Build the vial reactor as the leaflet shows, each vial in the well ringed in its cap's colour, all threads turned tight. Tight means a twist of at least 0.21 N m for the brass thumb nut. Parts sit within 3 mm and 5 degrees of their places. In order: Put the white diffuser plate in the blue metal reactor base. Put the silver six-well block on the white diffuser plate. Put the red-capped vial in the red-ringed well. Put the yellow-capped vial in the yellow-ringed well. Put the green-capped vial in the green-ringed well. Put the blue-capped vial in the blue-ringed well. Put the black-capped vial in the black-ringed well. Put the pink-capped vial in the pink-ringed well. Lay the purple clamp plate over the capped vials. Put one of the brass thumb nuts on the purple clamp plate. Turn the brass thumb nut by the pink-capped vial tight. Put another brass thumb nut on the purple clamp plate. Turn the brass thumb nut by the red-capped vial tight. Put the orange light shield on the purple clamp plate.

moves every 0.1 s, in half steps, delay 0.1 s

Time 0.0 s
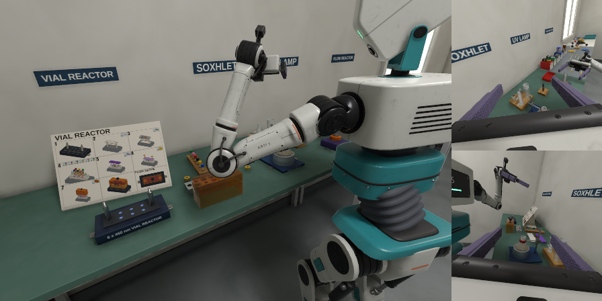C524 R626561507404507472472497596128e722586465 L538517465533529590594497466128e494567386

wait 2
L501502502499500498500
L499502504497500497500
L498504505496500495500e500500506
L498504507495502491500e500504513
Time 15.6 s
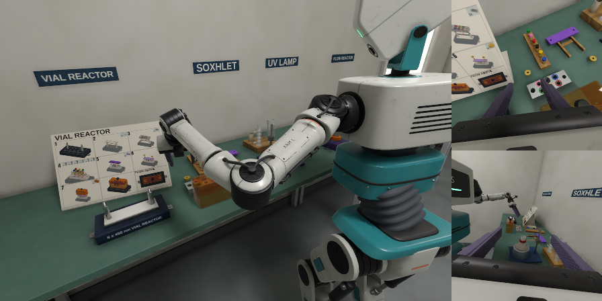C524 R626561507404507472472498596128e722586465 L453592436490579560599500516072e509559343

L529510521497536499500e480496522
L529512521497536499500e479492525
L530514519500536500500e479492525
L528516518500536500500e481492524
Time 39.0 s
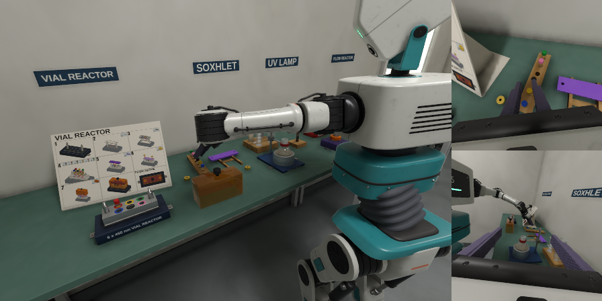C524 R626561507404507472472498596128e721587465 L460607480447574540560500580027e489539381

hold
hold
L499510498
L497522499
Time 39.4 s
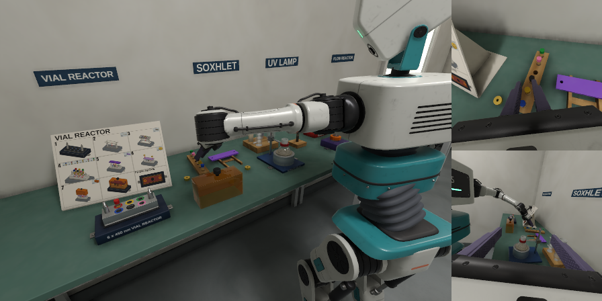C524 R626561507404507472472498596128e721587465 L461609481448574542562500579027e489539381

L497526499
L500524500500500500496
L502520499
L500512500500500500496
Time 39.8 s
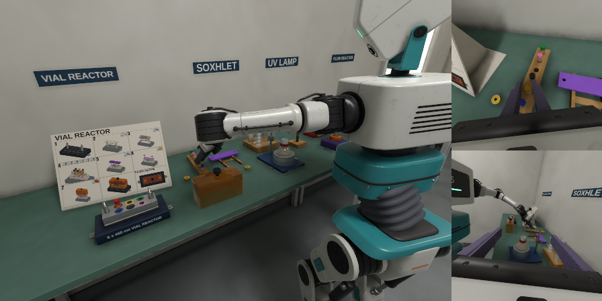C524 R626561507404507472472498596128e721587465 L460614481448574541562500579027e489540382

hold
hold
L500500500500500500496
hold
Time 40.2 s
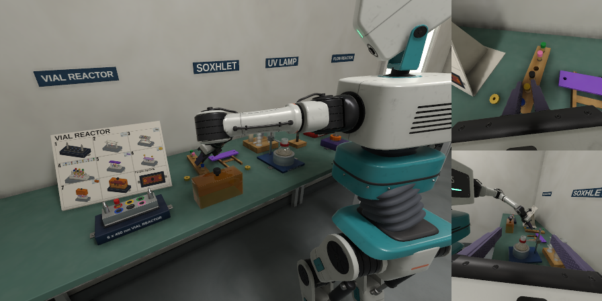C524 R626561507404507472472498596128e721587465 L460615481448574542562500579023e489540382

L500500500500500500496
hold
L500500500500500500496
hold
L500500500500500500496
L500496500
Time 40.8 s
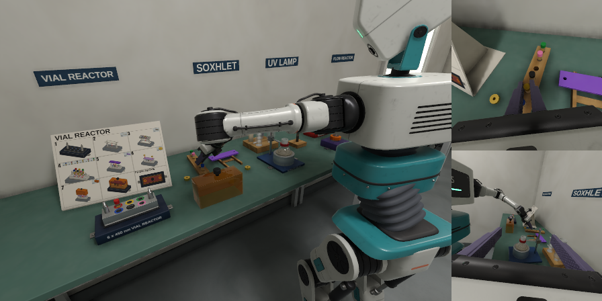C524 R626561507404507472472498596128e721587465 L460615481448574542562500579016e489540382

L500478500500500500505
L495458493500498500500
L477450466500490500500
L458454432498482501500
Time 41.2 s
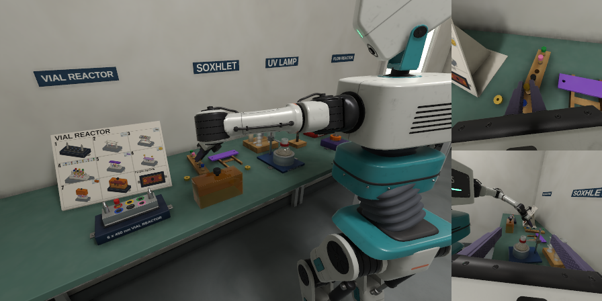C524 R626561507404507472472498596128e721587465 L459609479447574541561500580016e489539380

L448462415500480500500
L442472410500480500500e517492436
L442478410500480500500e522492439
L441482408498478501500e521490448
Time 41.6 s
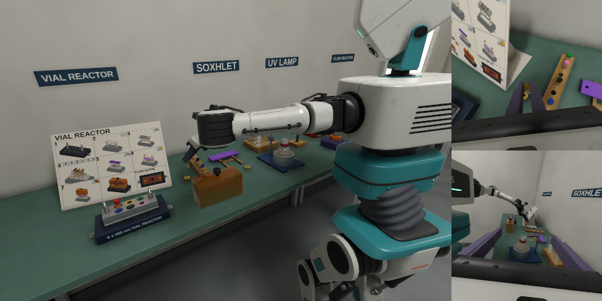C524 R626561507404507472472498596128e721587465 L448601460441574532548500588016e492536367

L441484407498478501500e523490451
L441484407500478500500
L443484408500478500500
L443486408498478501500
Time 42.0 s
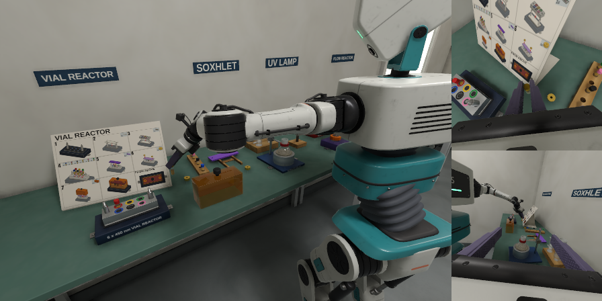C524 R626561507404507472472498596128e721587465 L435598440437575522533500595016e498533356

L443488406499480503500
L443488406499480503500
L443490406500478500500e518498474
L443492408500478500500e514504480
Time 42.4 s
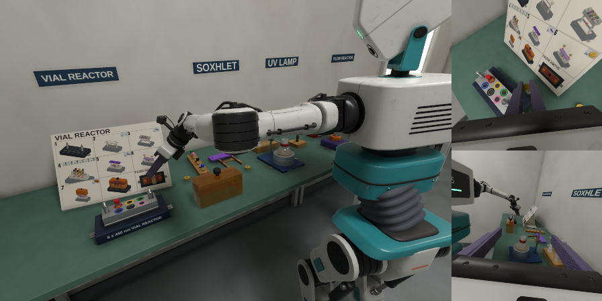C524 R626561507404507472472497596128e721587465 L422595419434574511517501598016e503531348

L445496412498480501500
L449500418498482501500
L466512440500486500500
L481520464500490500500
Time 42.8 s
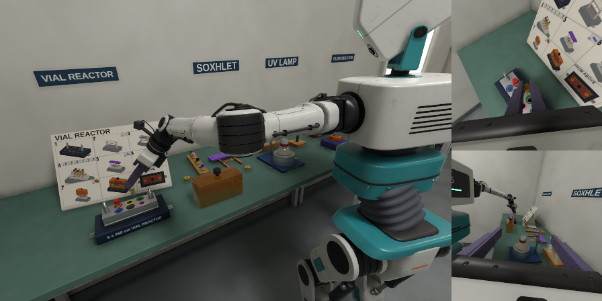C524 R626561507404507472472498596128e721587465 L410595400433574501503501600016e505531345

L490514484
hold
hold
hold
hold
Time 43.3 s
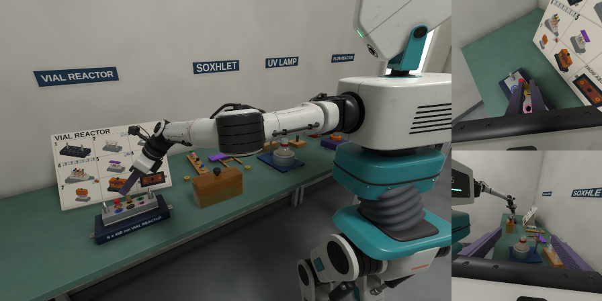C524 R626561507404507472472498596128e721587465 L409597397433574499500501600016e505531345

L500502500
L500504500
L500508500
L500510500
L500510500
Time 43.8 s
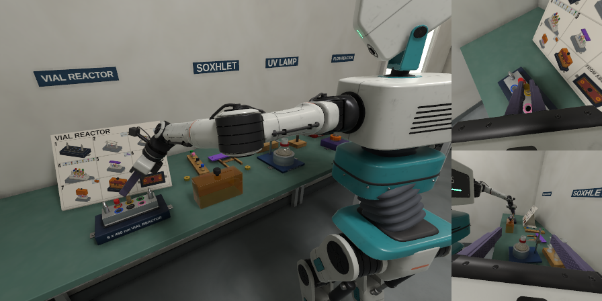C524 R626561507404507472472498596128e721587465 L409598397433574499500501600016e505531345

L500512500
L500520500
L500524500
L500522500
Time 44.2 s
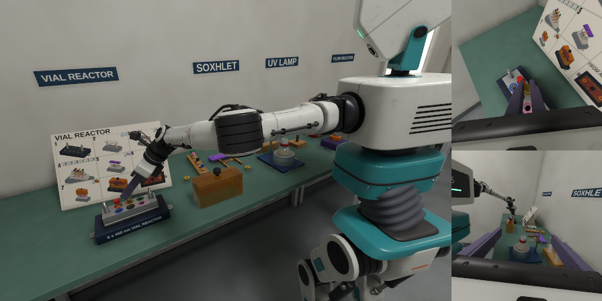C524 R626561507404507472472498596128e721587465 L409602397433574499500501600016e504531346

L500518500
hold
L500502500
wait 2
L500502500500500500510
L500502500500500500508
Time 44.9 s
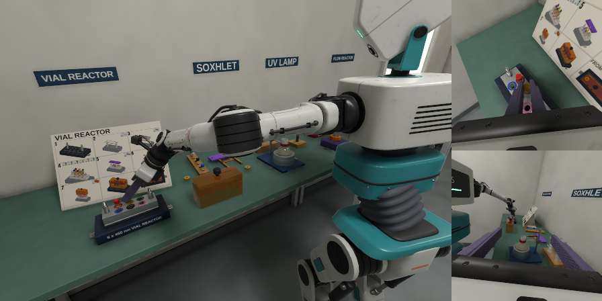C524 R626561507404507472472498596128e721587465 L409605397433574499500501600016e504532346

hold
hold
hold
hold
L500488500
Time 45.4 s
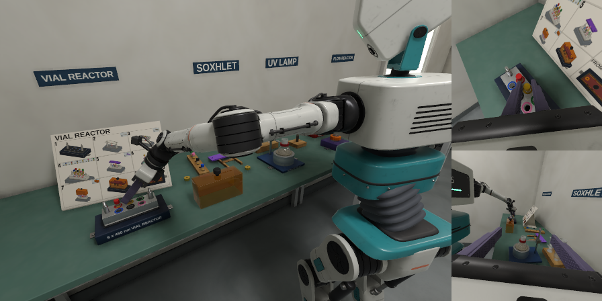C524 R626561507404507472472498596128e721587465 L409605397433574499500501600024e504532346

L500468500
L504446511500504500500e510496488
L509426531500512500500e507496491
L515426552500516500503e500498500
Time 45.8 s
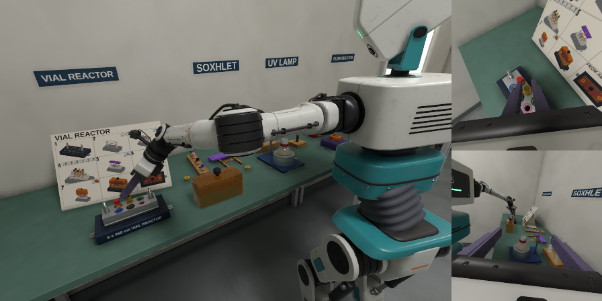C524 R626561507404507472472498596128e721587465 L409598398433574500501501600024e505531345

L521440575500518500500
L524456591500518500500
L526470597500518500500
L530478600500518500500
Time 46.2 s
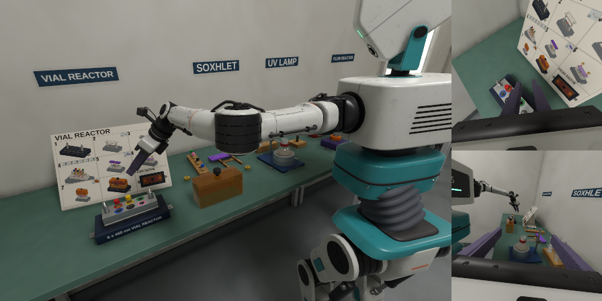C524 R626561507404507472472498596128e721587465 L413585414434574509514501599027e503530347

L530484602500518500500
L530490602502518499500
L530494600502518499500
L530494602500518500500
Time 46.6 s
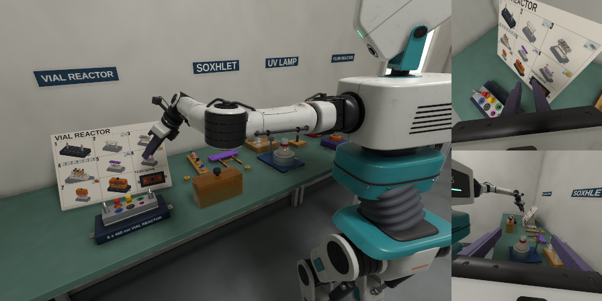C524 R626561507404507472472498596128e721587465 L420581436436574518528501596027e497531357

L530496602500518500500
L530500602500518500500
L530502602501518502500
L530504602503518501500
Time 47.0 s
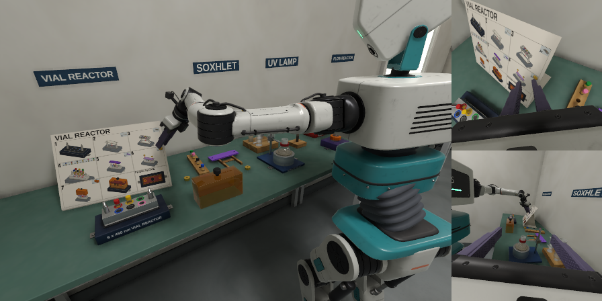C524 R626561507404507472472498596128e721587465 L427580459439575526541501591027e492534369

L530506602502518499500
L530512600500518500500
L530516600500518500500
L532522599500518500500e495514570
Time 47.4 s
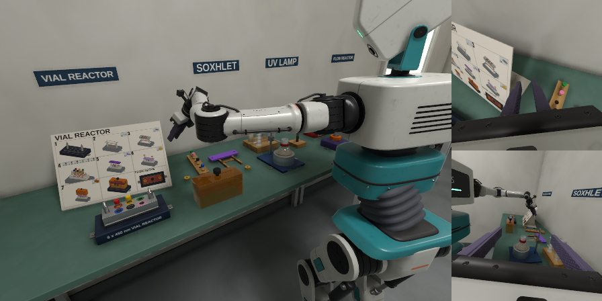C524 R626561507404507472472498596128e721587465 L434582481443575535553500585027e488538385

L531530597503518501500e499508566
L529538592503518501500e503512563
L526552584500518500500
L523566570500518500500
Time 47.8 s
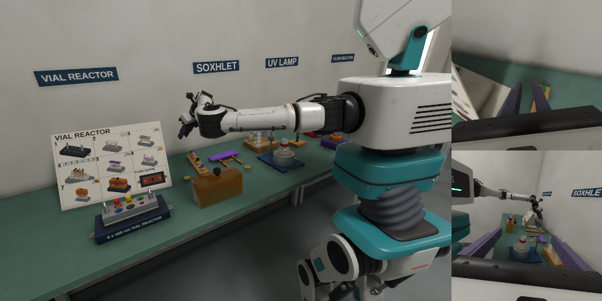C524 R626561507404507472472498596128e721587465 L440588503448574542564500577027e488541400

L517576553502516499500
L512570532502514499500
L505556515503510501500
L501534504501506502500
